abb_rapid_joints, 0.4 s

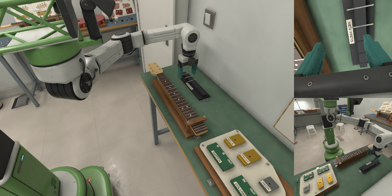R joints -59 82 85 70 -81 -93 77, 870 206 100, 0 -1 -100, 100 3 -1, 76. Torso joints 420. Base. Camera 464 -490 662, 16 72 -68, 95 -30 -9
MoveAbsJ [-58.7,82.5,84.7,70.0,-81.5,-92.6,77.4], vmax, fine, tool0;
g_MoveTo 76.1;
Set_torso [419.6];
Set_base [0.0,0.0,0.0];

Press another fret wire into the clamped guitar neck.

MoveAbsJ [-51.6,79.8,84.5,55.2,-78.5,-88.5,85.0], vmax, fine, tool0;
Set_base [-0.1,0.0,0.0];
